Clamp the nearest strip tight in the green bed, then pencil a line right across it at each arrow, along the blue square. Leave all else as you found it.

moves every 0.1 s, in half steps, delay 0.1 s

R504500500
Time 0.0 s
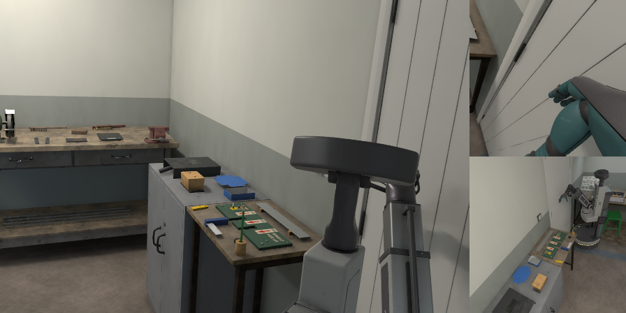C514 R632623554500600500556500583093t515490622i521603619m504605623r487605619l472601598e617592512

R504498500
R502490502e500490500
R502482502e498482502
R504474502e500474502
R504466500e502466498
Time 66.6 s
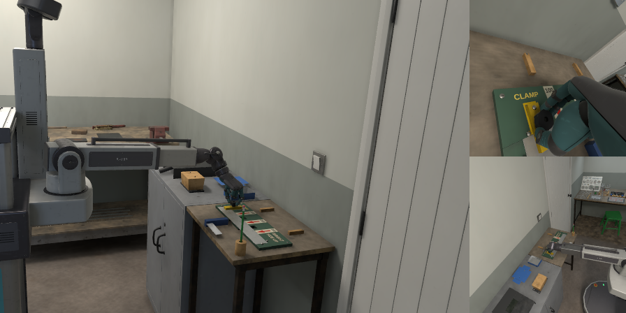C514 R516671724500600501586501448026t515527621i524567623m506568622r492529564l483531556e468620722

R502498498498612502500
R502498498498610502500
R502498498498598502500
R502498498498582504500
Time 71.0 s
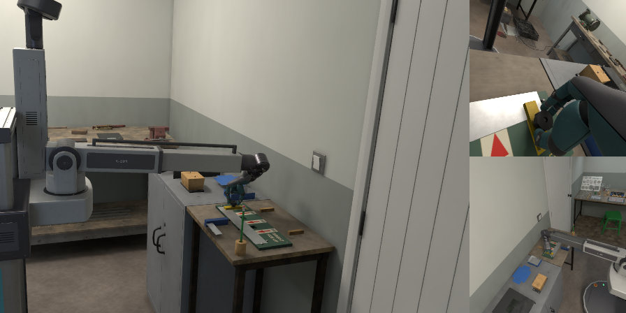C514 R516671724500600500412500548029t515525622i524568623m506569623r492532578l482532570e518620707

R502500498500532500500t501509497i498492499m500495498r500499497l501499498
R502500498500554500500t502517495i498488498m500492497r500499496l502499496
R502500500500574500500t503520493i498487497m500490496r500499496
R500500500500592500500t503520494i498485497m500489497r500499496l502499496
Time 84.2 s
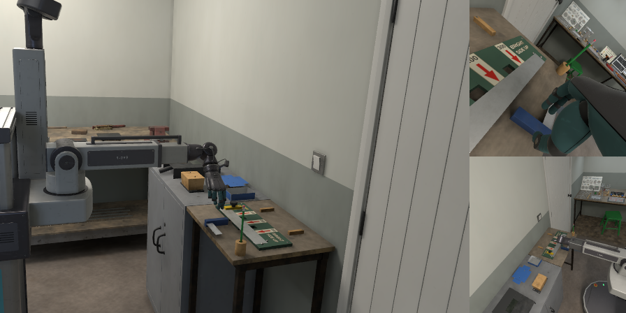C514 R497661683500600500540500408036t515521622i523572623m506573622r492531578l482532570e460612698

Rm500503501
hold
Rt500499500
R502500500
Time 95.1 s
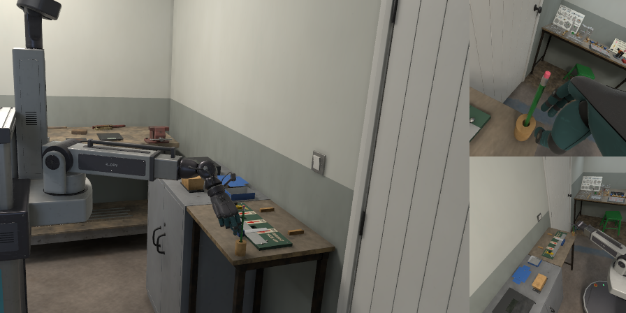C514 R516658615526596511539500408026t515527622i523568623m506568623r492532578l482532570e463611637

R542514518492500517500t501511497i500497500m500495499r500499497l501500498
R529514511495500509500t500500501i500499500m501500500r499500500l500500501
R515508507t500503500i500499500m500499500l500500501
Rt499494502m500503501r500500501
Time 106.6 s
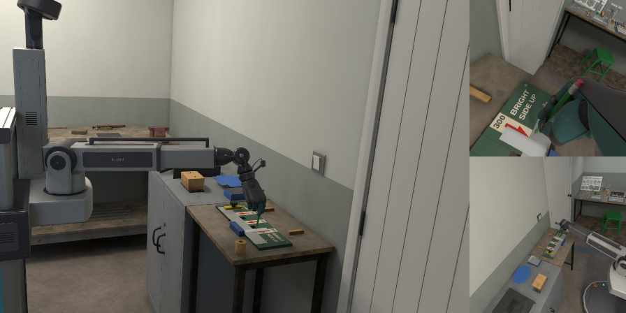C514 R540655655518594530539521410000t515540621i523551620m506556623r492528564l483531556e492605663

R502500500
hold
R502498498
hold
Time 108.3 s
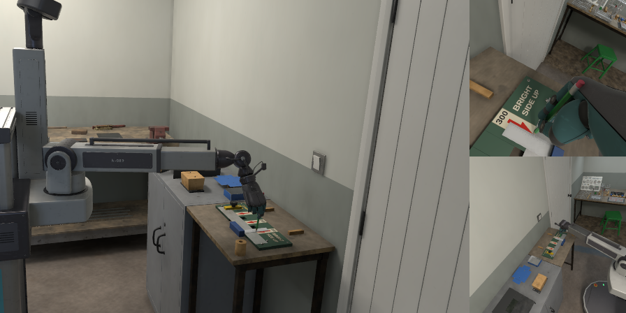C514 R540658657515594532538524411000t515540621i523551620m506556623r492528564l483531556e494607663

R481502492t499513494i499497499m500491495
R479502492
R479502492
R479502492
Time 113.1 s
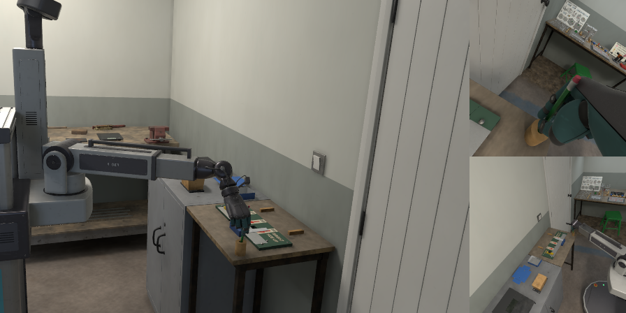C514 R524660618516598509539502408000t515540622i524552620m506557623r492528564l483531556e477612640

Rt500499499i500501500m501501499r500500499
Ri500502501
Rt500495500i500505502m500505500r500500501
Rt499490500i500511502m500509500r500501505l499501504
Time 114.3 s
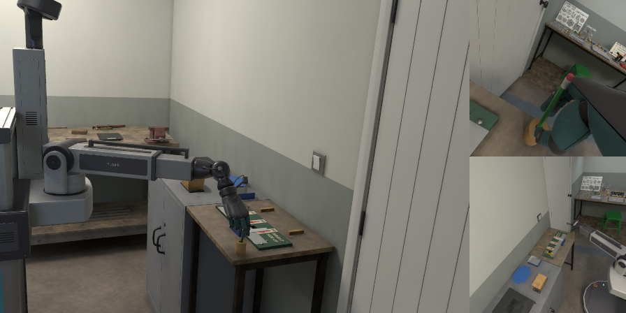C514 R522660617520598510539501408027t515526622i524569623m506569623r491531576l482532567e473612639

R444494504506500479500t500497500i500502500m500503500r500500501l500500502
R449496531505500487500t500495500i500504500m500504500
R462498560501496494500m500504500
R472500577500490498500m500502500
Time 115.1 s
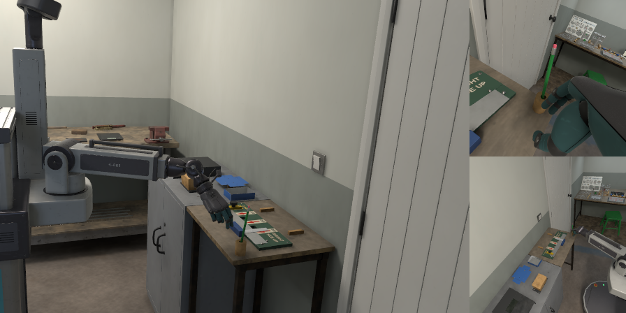C514 R507659634530594516555496416038t515521622i524574623m506574623r491531578l482532570e449614649

R523508552485436508500
R523508550484436506500
R523508550484434506500
R523506552485434508500
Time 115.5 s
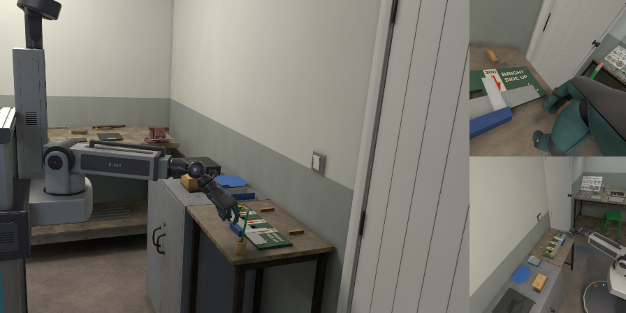C514 R511661645518597515586492449038t515521622i524574623m506574623r491531578l482532570e452615650

R523506552487434507500
R525508552487434507500
R525508554484434506500
R523506552484436506500
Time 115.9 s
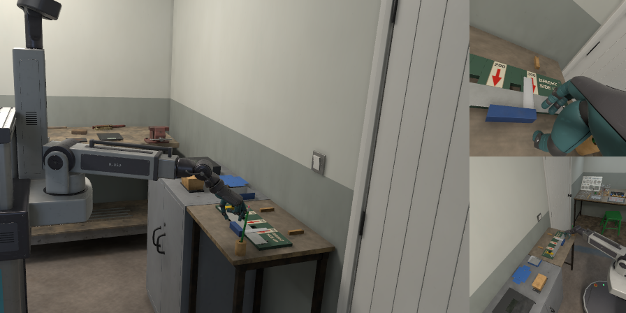C514 R515662656507599509600494495038t515521622i524574623m506574623r491531578l482532570e459614650

R521506546488444505500
R518504534492458505500
R512502519494474503500
R507500507
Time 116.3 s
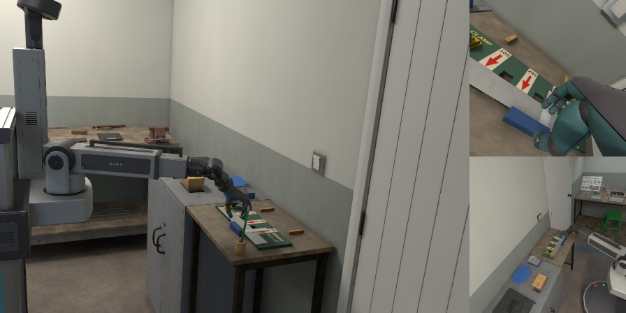C514 R519664665501600501594499534038t515521622i524574623m506574623r491531578l482532570e469614652

hold
hold
hold
R502518498500500502500
R502536498
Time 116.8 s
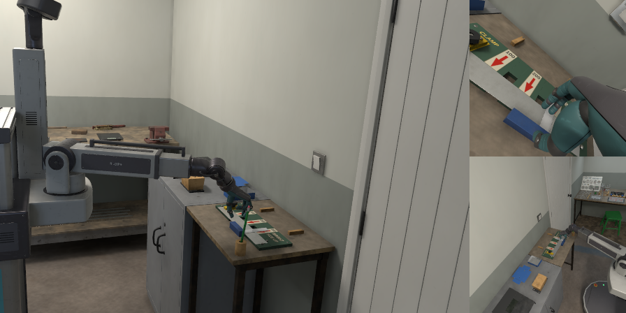C514 R519663666500600500592500539038t515521622i524574623m506574623r491531578l482532570e470613652

R502544498
R500542498
R500536498
R500532500
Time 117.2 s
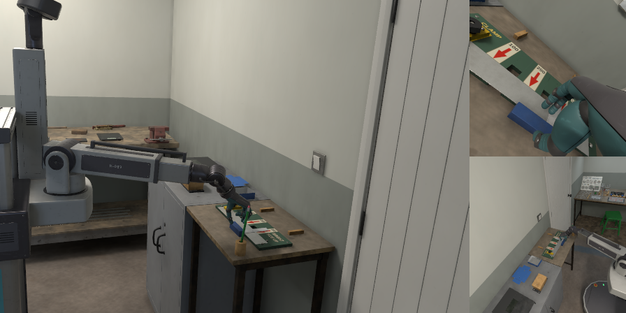C514 R519671666500600500592500539038t515521622i524574623m506574623r491531578l482532570e471620652

R502518500
hold
hold
Rt500504500i500496500m500497500
Rt500508500i500493500m500493500
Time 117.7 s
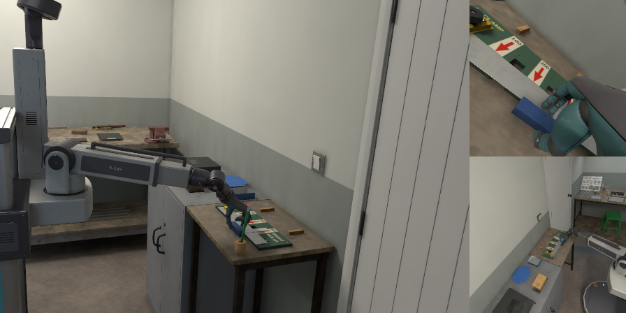C514 R519676665500600500592500539038t515521622i524574623m506574623r491531578l482532570e471623652

Rt500510500i500490500m500490500
Rt500511500i500489499m500489500
Rt500505500i500495500m500494500
R500502500t500502498i499499499m500499498r500499498l501500500
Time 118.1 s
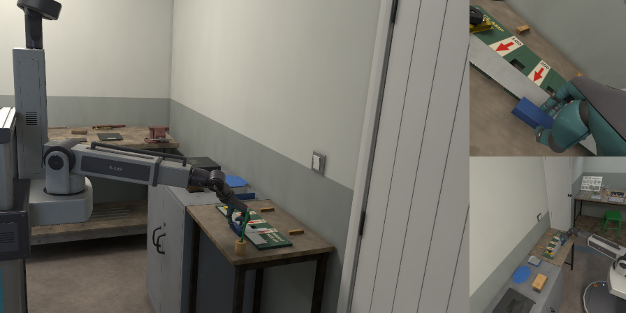C514 R519676665500600500592500539021t515530622i524566623m506566623r491531578l482532570e471623652

Rt501508496i498497499m500498497r500499496l501499497
Rt501509496l502499496
Rt501510497i499493498m500494498r500499496
Ri500493499m500494499r500499496l502500496
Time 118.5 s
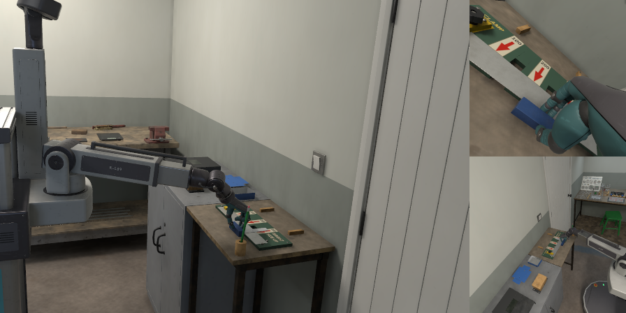C514 R519676665500600500592500539020t515530621i523566623m506566622r492531576l483531567e471623652

Rr500499496l501499496
Ri499494499r500499496l501499496
Rr500499496l500499496
R496500504r500499496
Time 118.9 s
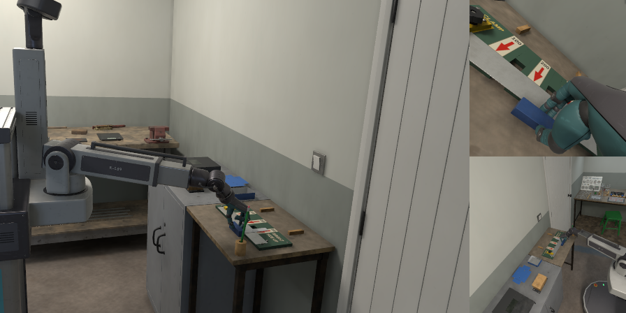C514 R519676665500600500592500539020t515530621i524565623m507565623r492529572l484530562e471623652

R489500511m499496499r500499496
R482500524t501510497r500499496l501501498
R476500543
R475500555r500500496
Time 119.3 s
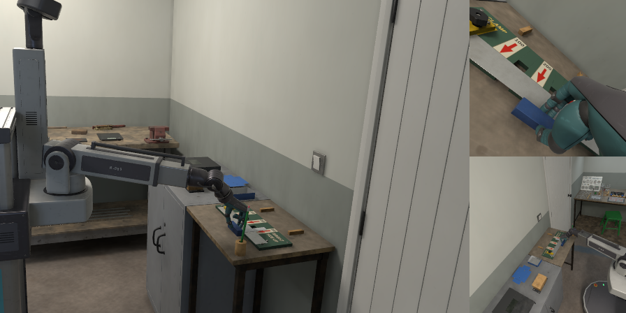C514 R518676667500600500592500539020t515530621i523565623m506565623r492528568l483530559e468623654

R476500559l500501499
R476500557
R476500557
R479500548
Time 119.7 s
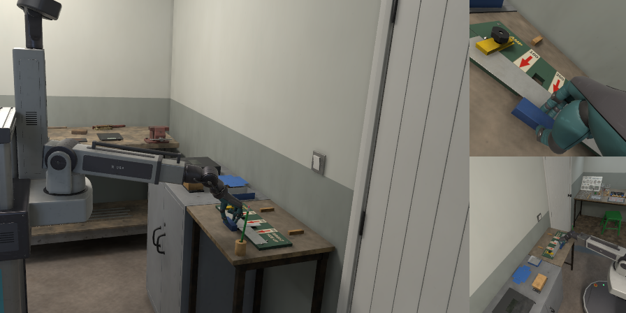C514 R512676679500600500592500539020t515530621i523565623m506565623r492528565l483531557e463623663

R486500538r500501498
R492500523
R497500510
hold
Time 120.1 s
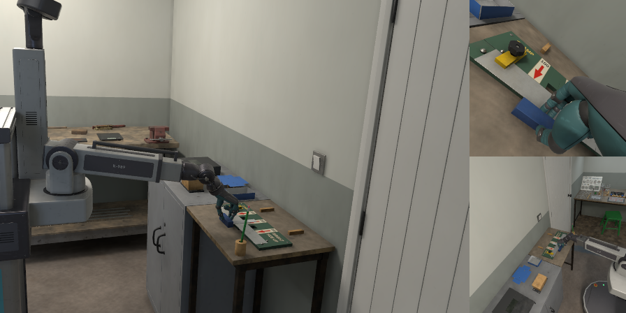C514 R508676687500600500592500539020t515530621i523565623m506565623r492529564l483531556e460623670

hold
hold
R506500503
R513500505
R517500506
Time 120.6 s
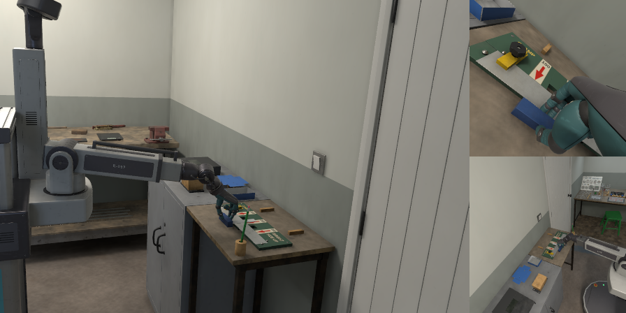C514 R508676688500600500592500539020t515530621i523564623m506565623r492529564l483531556e460623670

R515500507
R510500503
Rt501511497i500497499
Rm500498499
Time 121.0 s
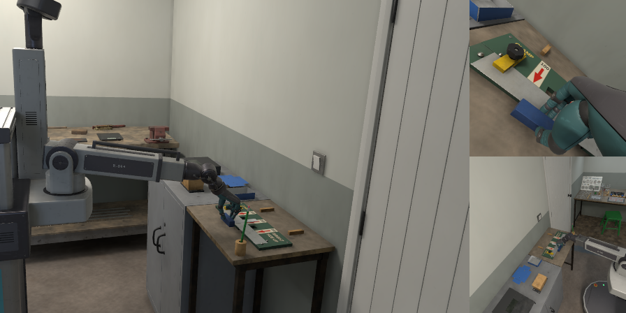C514 R510676689499600500592501539020t515528622i523563623m506563622r492529564l483531556e462623671

R504502502
Rt501509498i500498500m500499499
Rt500503499i500499500m500499500r500500499
R506502501t500499500i500501500m500501500r500500501l501500500
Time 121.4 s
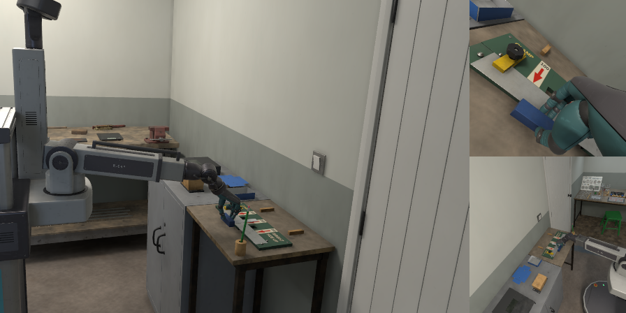C514 R510676689499600500592501539020t515527622i524563623m506563622r492529564l483531556e462623671

Rr499500500l499500500
R504498502i500502500m500502500r500500499l499500500
R504480500t500501499i500502500m500502500r500500499l500500501
R504462498t500501499i500502500m500502500l501500500
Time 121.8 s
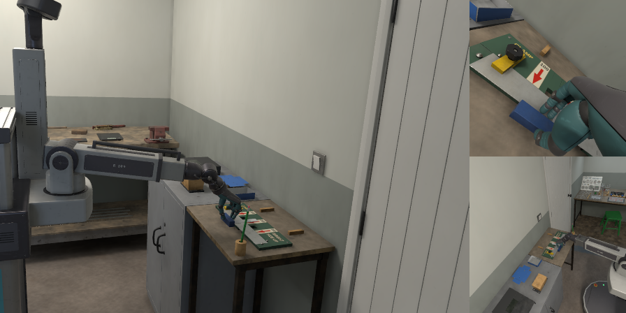C514 R511675689500600500592501539025t514524622i524564623m506564622r492529564l482531556e463623671

R501456486502510500500t500499499i500503500m500503500
R499460470506522497500t500499500i500504500m500504500r500500503l500500502
R496472444512542495500r499501510l500499508
R494480420516558494500t501501501m500502501l500500507
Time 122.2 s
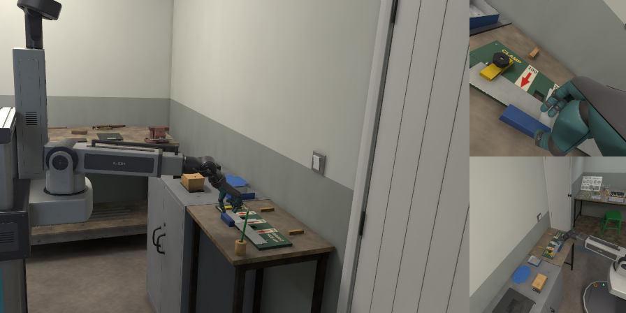C514 R511666685501600503596498529029t514524621i524568623m506568622r492529566l483531557e461617670

R493486408518568494500i500501500r499501505l500501509
R495486408515570492500r500502505l499502507
R497486410515570492500r500501503l500500503
R497486410515568492500r500501503l500501502
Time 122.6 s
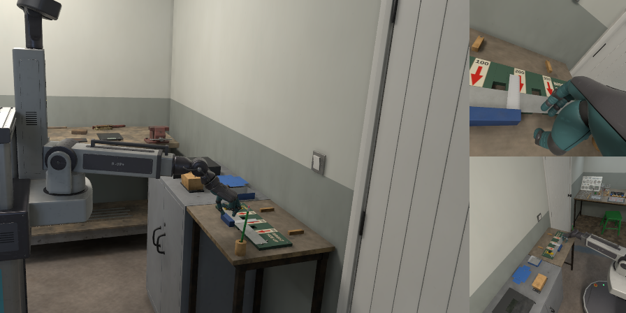C514 R510663667510599513598493480029t515525622i524569623m506570623r492531576l482532567e453616661

R495486408515570492500l500501503
R493488406516570494500
R491488408516570494500
R491488408516568494500
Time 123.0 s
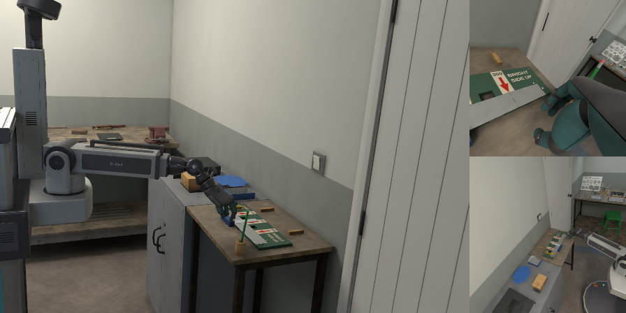C514 R508660648523596518576494435029t515525622i524569623m506570623r491531578l482533570e449614655

R497488406514560495500l500500501
R504490403510550495500
R512492404506534497500
R519496408504518500500
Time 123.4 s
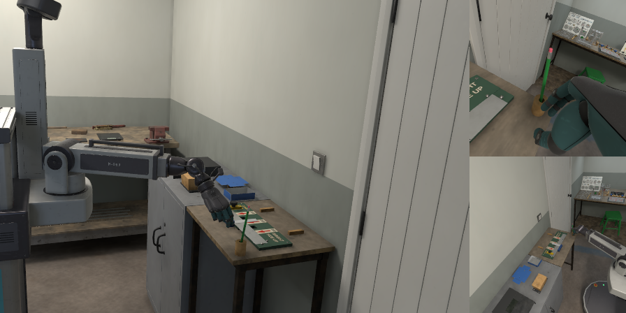C514 R508657628533593516544499410029t515525622i524569623m506570623r491531578l482532570e451612647

R520498424500508500500
R519500446
R511500473
hold
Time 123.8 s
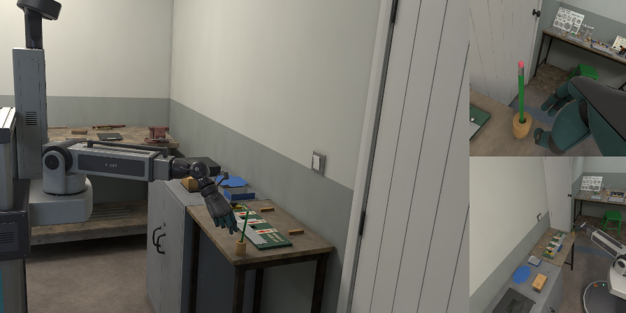C514 R512656614534593515540500408029t515525622i524569623m506570623r491531578l482532570e456612636

R500500500
R500502500500500500500
R502502500
R506502501t500503500i500501501m500498500
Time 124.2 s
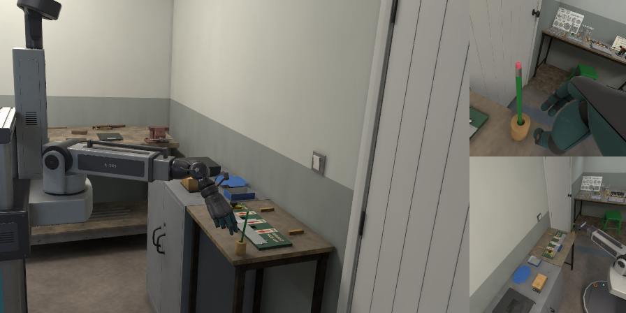C514 R511656613534593515539500408029t515525622i524569623m506570623r491531578l482532570e456612635

R519504508497500508500i500498501
R536510515494500517500t500507498i500499500m500496499r500500499
R548514517492500521500t500501500i500497500m500499500
R552514519494500521500
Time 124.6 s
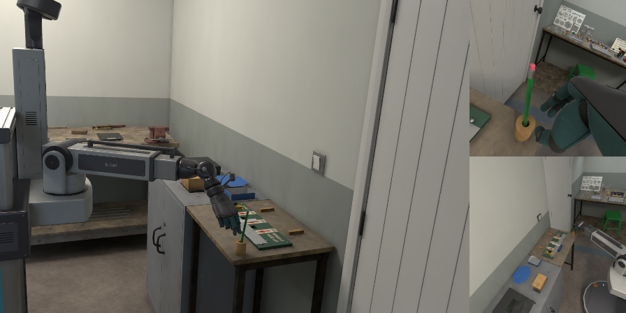C514 R516658615527595512539500408023t515530622i524568624m506567623r491531578l482532570e462611636

R542514516495500515500i500499499
R529512513497500508500
R515508509
hold
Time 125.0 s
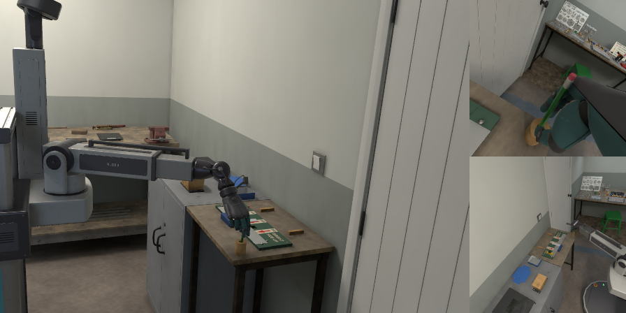C514 R523661618518598509539501408024t515528622i524567623m506567623r491531578l482532570e475612640

R502500500
Rt500503500m500498500
Rt500506500i500497501m500494500
hold
Rt500505500i500496500m500494500
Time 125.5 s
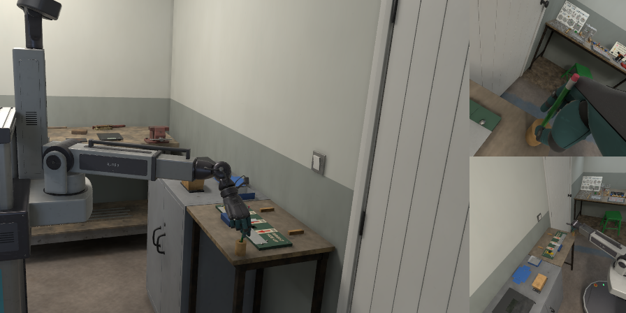C514 R524661618518598509539501408020t515530622i524567623m506565623r491531578l482532570e476612640

Rt500505500i500494499m500494500
Ri500494499m500494500
Rt500505500i500495499m500494500
Rt500505500m500494500
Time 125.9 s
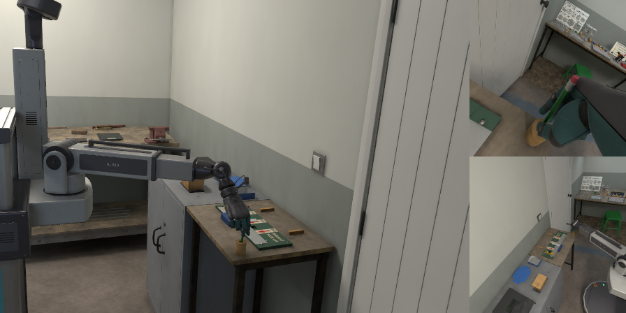C514 R524661618518598509539501408007t515537622i524560622m506557623r491531578l482532570e476612640

Rt499500499i500496499m500499499
Ri500496499
Ri500496499
Ri500496499
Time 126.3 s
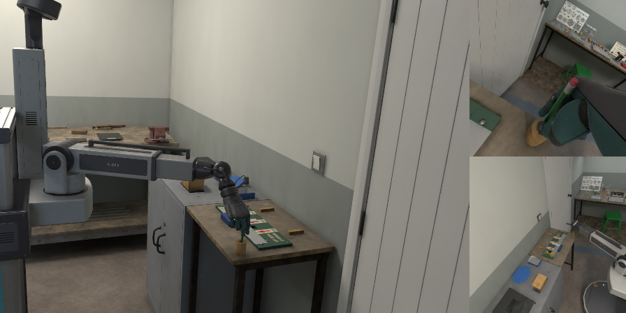C514 R524661618518598509539501408004t515537622i524556621m506556623r491531578l482532570e476612640

Rt501509497i499498499m500495498l501500500
Rt502518493i498495498m500491496r500499496l501499496
Rt503524489i498492497m499487494
Rt502521490m499487493r500499496l502499496
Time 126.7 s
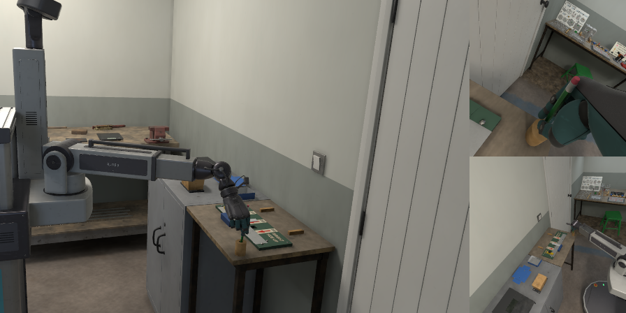C514 R524661618518598509539501408000t516539621i523552620m506555623r492531577l482532569e476612640

Rm499486493r500499496l502500496
Ri498493497r500499496l502500496
Rr500499496l501499496
Rt500519491i498494498m499489495r500499496l500499496
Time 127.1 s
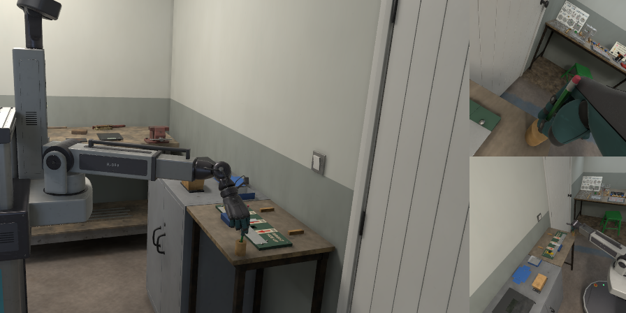C514 R524661618518598509539501408000t517541621i523550620m506554622r492530573l484531563e476612640

R502492502t499517492i499495498r500499496l500499496
R500482502t499516493i499496498m499490495r500499496
R502470502t499515494m499490496r500499496l500500498
R504464502t499514494i499497499m499491496r500500496l500501499
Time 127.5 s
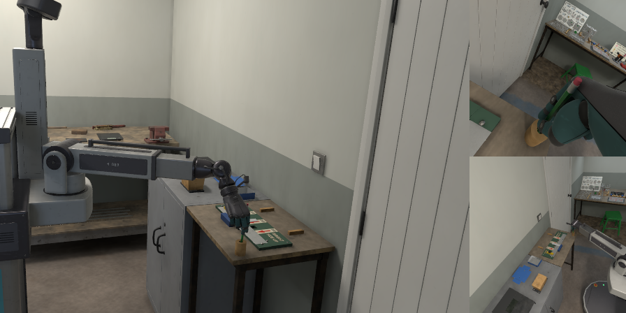C514 R524659618518598509539501408000t517540621i523550620m507555623r492529568l484530559e476611640

R504474502m499490495l500501499
R502490502t498514494m499490495r500500497
Ri500498499r500500497
R502500500
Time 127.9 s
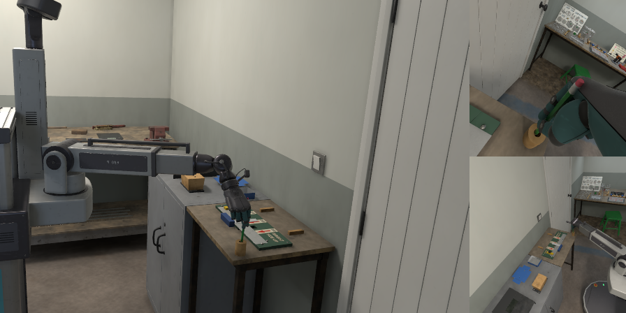C514 R524654618518598509539501408000t517540621i522550620m506554623r492529565l483531557e476606641

R502498500t498513494
R504486500m499491496
R504472502t498513495
R506458501
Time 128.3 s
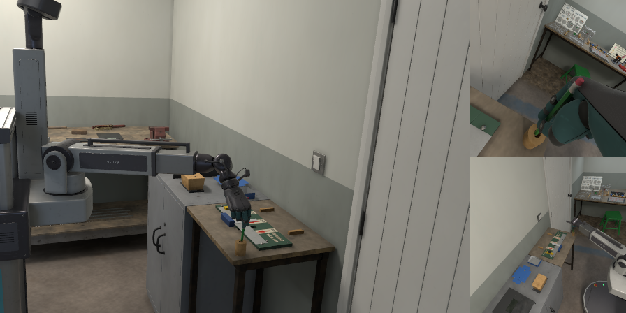C514 R524653618518598509539501408000t516540621i523551620m506554623r492528564l483531556e476606640

R506452503
R507456509
R506468518502500500500
R508486539504500500500
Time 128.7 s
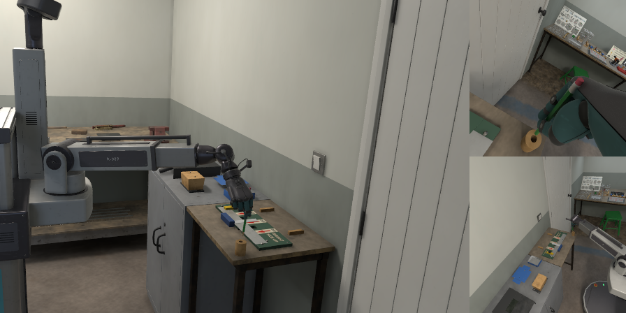C514 R525643619518598509539502408000t516540622i523551620m506554623r492528564l483531556e477598641

R508504561506500501500
R508518582510500501500t497512495
R508522596512500501500
R508522600512500501500
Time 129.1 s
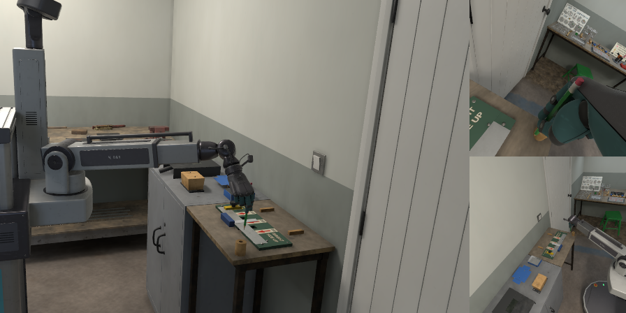C514 R527643631518597514539506408000t516540622i523551620m506554623r492528564l483531556e479597649

R510520599512500501500
R510520599512500501500
R508522600514500501500
R508522596512500501500
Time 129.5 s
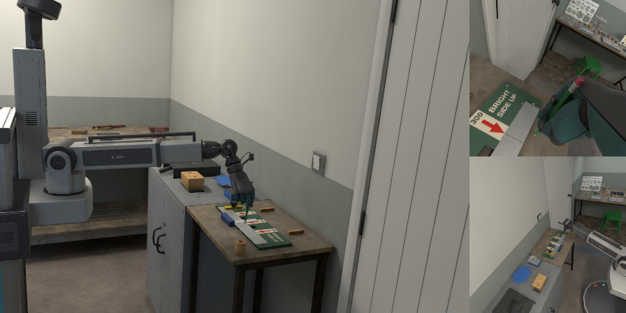C514 R528647652518596522539513409000t516540622i523551620m506554623r492528564l483531556e480599664

R509520586510500501500
R507520574508500499500
R506518556
R504518544
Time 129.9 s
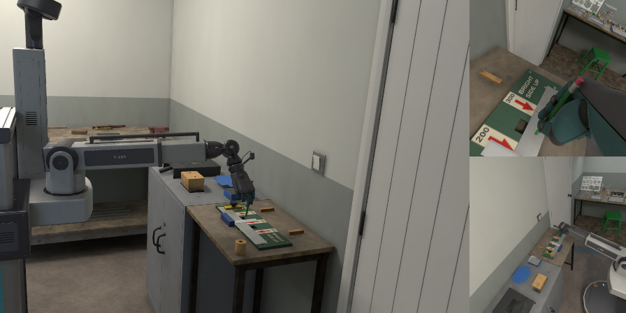C514 R530652671518594528538520410000t516540622i523551620m506554623r492528564l483531556e482602676

R505516534
R504508518
Rt496512495
hold
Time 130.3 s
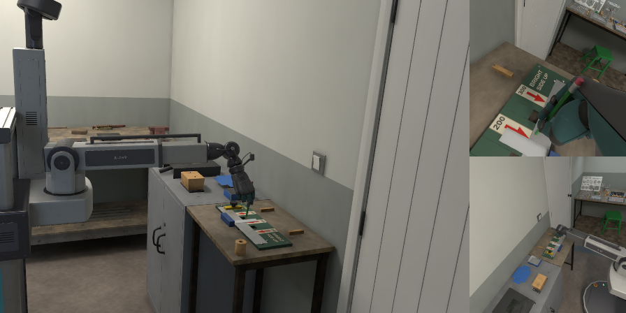C514 R531655678518594529538520410000t516540622i523551620m506554623r492528564l483531556e483605682

hold
R505508506502500502500
R505516510
R505516510
